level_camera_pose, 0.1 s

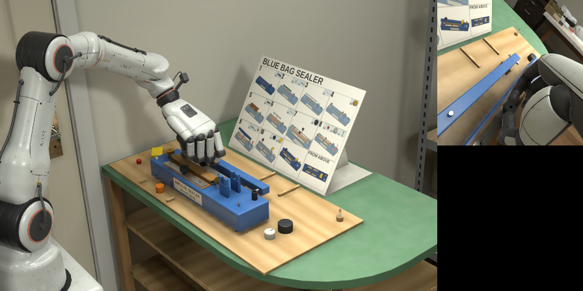R -94 879 1672, 1 100 -1, 79 -1 -61, 7, tips 23 46 154, 26 87 157, 9 63 99, -14 58 88, -31 58 79. Base. Camera 960, -2 44 90, 100 5 0
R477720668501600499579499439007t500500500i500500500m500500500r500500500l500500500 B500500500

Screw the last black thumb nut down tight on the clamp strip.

R477720668501600499579499439012t502496500i499504500m500500499r500500499
